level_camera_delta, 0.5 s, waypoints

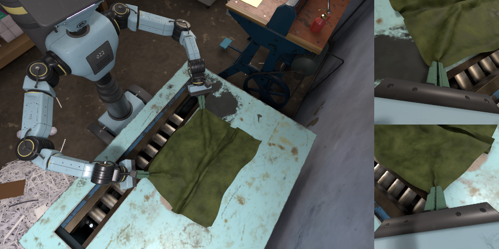R -141 915 151, 65 75 11, 18 -1 -98, 2. L 124 917 510, 19 75 -64, -96 0 -28, 3. Camera 1803, 4 91 40, 100 -5 0

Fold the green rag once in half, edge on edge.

R440500542499504505501 L441497544506498502501
